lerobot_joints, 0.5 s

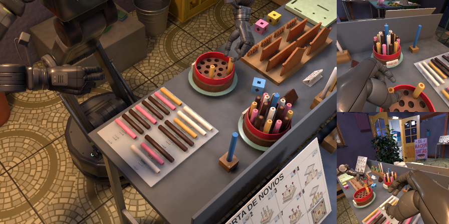R joints 24 64 -4 107 121 -63 5, 411 -247 1157, -15 78 -61, 88 39 28, 24, tips 15 27 124, 23 66 126, 7 66 125, -10 40 66, -21 39 60. L joints 27 45 -16 91 77 -64 17, 514 264 956, -8 -60 -80, -99 11 2, 13, tips 15 -26 124, 16 -65 125, 6 -44 67, -10 -42 60, -22 -40 56. Torso joints 354. Base. Camera 1104 -602 1932, -45 42 -79, 68 73 0
{"right_j1.pos": 23.9, "right_j2.pos": 63.8, "right_j3.pos": -4.2, "right_j4.pos": 106.6, "right_j5.pos": 120.9, "right_j6.pos": -62.9, "right_j7.pos": 5.0, "right_grip.pos": 25, "right_thumb_x.pos": 14.9, "right_thumb_y.pos": 26.9, "right_thumb_z.pos": 123.9, "right_index_x.pos": 23.2, "right_index_y.pos": 65.6, "right_index_z.pos": 125.5, "right_middle_x.pos": 6.6, "right_middle_y.pos": 65.9, "right_middle_z.pos": 125.3, "right_ring_x.pos": -9.6, "right_ring_y.pos": 40.0, "right_ring_z.pos": 66.0, "right_little_x.pos": -21.4, "right_little_y.pos": 38.9, "right_little_z.pos": 59.6, "left_j1.pos": 27.3, "left_j2.pos": 45.3, "left_j3.pos": -16.0, "left_j4.pos": 91.1, "left_j5.pos": 77.2, "left_j6.pos": -63.9, "left_j7.pos": 16.8, "left_grip.pos": 13, "left_thumb_x.pos": 14.9, "left_thumb_y.pos": -26.4, "left_thumb_z.pos": 124.3, "left_index_x.pos": 15.6, "left_index_y.pos": -64.6, "left_index_z.pos": 125.4, "left_middle_x.pos": 6.4, "left_middle_y.pos": -44.1, "left_middle_z.pos": 67.2, "left_ring_x.pos": -10.2, "left_ring_y.pos": -41.5, "left_ring_z.pos": 60.5, "left_little_x.pos": -21.8, "left_little_y.pos": -39.6, "left_little_z.pos": 55.6, "t1.pos": 354.1, "forward.pos": 0.0, "left.pos": 0.0, "turn_left.pos": 0.0}

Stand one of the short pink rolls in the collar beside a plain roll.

{"right_j1.pos": 23.9, "right_j2.pos": 63.8, "right_j3.pos": -4.2, "right_j4.pos": 106.6, "right_j5.pos": 120.9, "right_j6.pos": -62.9, "right_j7.pos": 5.0, "right_grip.pos": 25, "right_thumb_x.pos": 14.9, "right_thumb_y.pos": 27.0, "right_thumb_z.pos": 123.9, "right_index_x.pos": 23.2, "right_index_y.pos": 65.6, "right_index_z.pos": 125.5, "right_middle_x.pos": 6.6, "right_middle_y.pos": 65.2, "right_middle_z.pos": 125.2, "right_ring_x.pos": -9.6, "right_ring_y.pos": 40.0, "right_ring_z.pos": 66.1, "right_little_x.pos": -21.2, "right_little_y.pos": 38.8, "right_little_z.pos": 59.6, "left_j1.pos": 28.2, "left_j2.pos": 41.7, "left_j3.pos": -26.4, "left_j4.pos": 110.5, "left_j5.pos": 57.8, "left_j6.pos": -61.8, "left_j7.pos": 16.7, "left_grip.pos": 12, "left_thumb_x.pos": 15.1, "left_thumb_y.pos": -28.1, "left_thumb_z.pos": 124.3, "left_index_x.pos": 15.6, "left_index_y.pos": -65.1, "left_index_z.pos": 125.4, "left_middle_x.pos": 6.5, "left_middle_y.pos": -43.7, "left_middle_z.pos": 74.0, "left_ring_x.pos": -10.2, "left_ring_y.pos": -39.8, "left_ring_z.pos": 64.8, "left_little_x.pos": -20.6, "left_little_y.pos": -39.1, "left_little_z.pos": 58.5, "t1.pos": 354.1, "forward.pos": -0.1, "left.pos": 0.1, "turn_left.pos": 0.0}
